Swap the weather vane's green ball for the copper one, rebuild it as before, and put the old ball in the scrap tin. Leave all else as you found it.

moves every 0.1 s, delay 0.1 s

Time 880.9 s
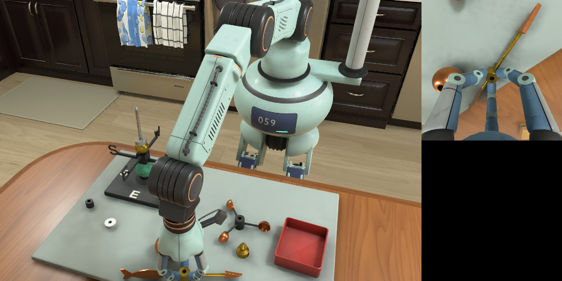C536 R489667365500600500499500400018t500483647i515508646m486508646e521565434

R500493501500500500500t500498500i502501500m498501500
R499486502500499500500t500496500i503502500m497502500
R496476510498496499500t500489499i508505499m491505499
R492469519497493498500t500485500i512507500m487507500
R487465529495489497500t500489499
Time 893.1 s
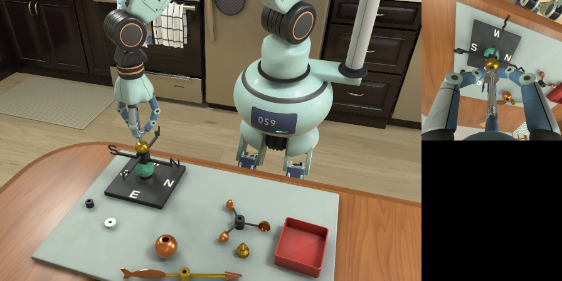C536 R459629442501600500586499448023t500480646i517510646m483510646e516513478

R500473500t500516492i479488488m519488489
R500469500t500518491i477487486m520487487
R500465500t500519490i476486485m522486486
R500465500
R500469500
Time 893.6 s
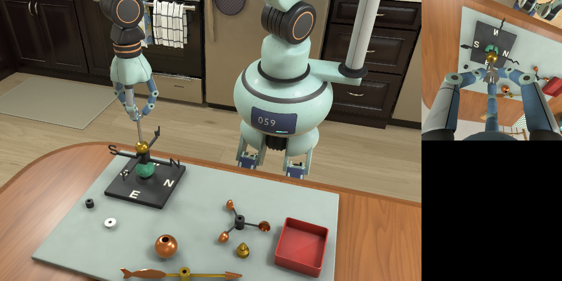C536 R459615442500600500586499448023t500480646i517510647m484510646e521508482

R500476500
R500484499
R499499500t500507498i486493491m511493493
hold
Rt500493506i504503505m495503506
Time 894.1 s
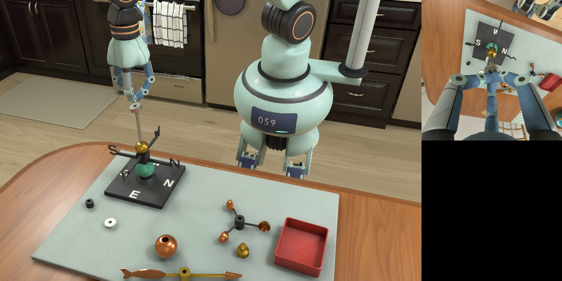C536 R458607441500600500586500448000t500493641i506503642m494503641e524506484

Rt500494506i503502505
Rt500497504m497502504
Rt500502502i498499502m501499502
Rt500505500i496498500m503498500
Rt500503500i497498500m502499500
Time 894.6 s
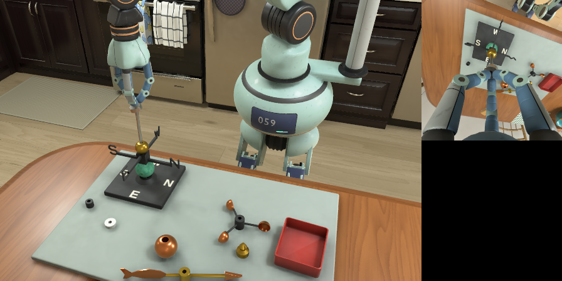C536 R459607441500600500586500448004t500490647i508505647m491505647e524506484

Rt500486500i513507500m488507500
Rt500473500i523513500m478513500
hold
hold
hold
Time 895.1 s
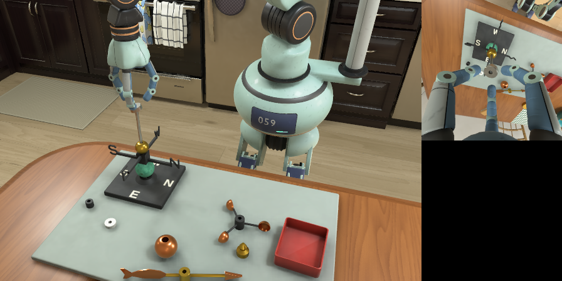C536 R459607442500600500586500448047t500467647i527515647m473515647e524506484

hold
hold
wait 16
R499501500500500498500
R499503500499500496500
R498506500499500493500
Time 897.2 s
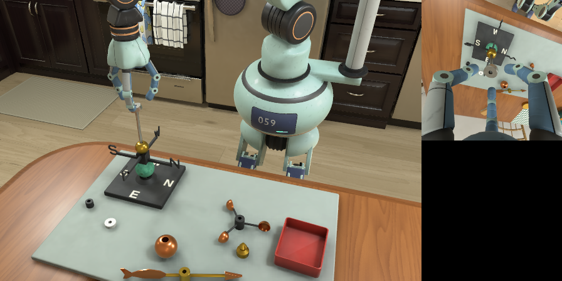C536 R459607442501600500586499448054t500465647i530517647m470517647e523506484

R498508501499500490500
R498510501498500489500
R498509501498500489500
R498507501499500492500
R498504500499500495500
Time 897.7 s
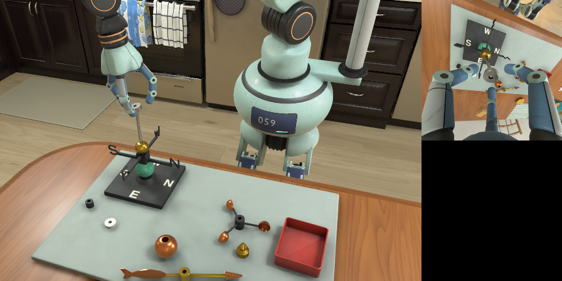C536 R458611442519598497584482449054t500465647i530517647m470517647e514512482

R500502499
hold
hold
hold
Rt500506500i494497500m504497500
hold
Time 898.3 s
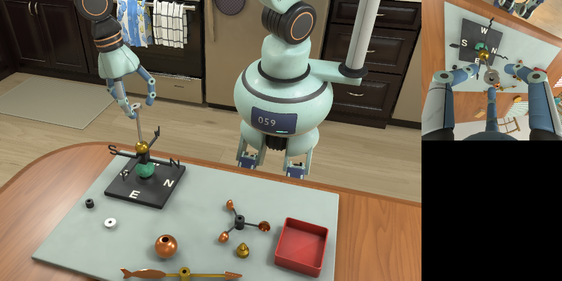C536 R458612442523597496583478449054t500465647i530517647m470517647e512514481

Rt500506500m505497500
Rt500506500i494497499m505498500
Rt500506500i494497500m505498500
Rt500506500i495497500m505498500
Rt500506500i495497500m504497500
